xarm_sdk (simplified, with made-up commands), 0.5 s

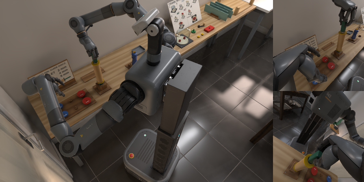R 515 -53 1139, 0 0 -100, -94 34 0, 20, tips 16 26 124, 25 62 124, 6 63 124, -13 42 57. L 518 246 1098, -30 -31 -90, -81 58 7, 46, tips 17 -3 123, 27 -89 125, 6 -44 75, -13 -40 66. Base. Camera -250 593 1974, 35 -51 -78, -84 -54 -2
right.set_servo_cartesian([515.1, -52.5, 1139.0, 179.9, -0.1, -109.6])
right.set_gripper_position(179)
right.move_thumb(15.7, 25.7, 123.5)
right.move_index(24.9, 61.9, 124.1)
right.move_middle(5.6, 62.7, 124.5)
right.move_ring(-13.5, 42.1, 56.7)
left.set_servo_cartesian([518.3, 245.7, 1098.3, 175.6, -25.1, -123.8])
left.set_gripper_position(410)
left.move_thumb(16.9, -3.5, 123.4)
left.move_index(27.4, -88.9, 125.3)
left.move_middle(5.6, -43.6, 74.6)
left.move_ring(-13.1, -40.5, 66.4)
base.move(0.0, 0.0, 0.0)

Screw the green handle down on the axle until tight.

right.set_servo_cartesian([516.5, -51.2, 1139.7, 179.6, 0.5, -163.8])
right.set_gripper_position(48)
right.move_thumb(19.6, 49.7, 116.1)
right.move_index(23.9, 51.2, 120.3)
right.move_middle(5.6, 51.4, 119.9)
right.move_ring(-13.4, 42.6, 56.6)
left.set_servo_cartesian([518.2, 245.5, 1098.3, 175.5, -25.1, -123.8])
left.set_gripper_position(414)
left.move_thumb(16.8, -3.3, 123.9)
left.move_index(27.0, -88.9, 125.3)
left.move_middle(5.6, -43.6, 74.7)
left.move_ring(-13.2, -40.5, 66.5)
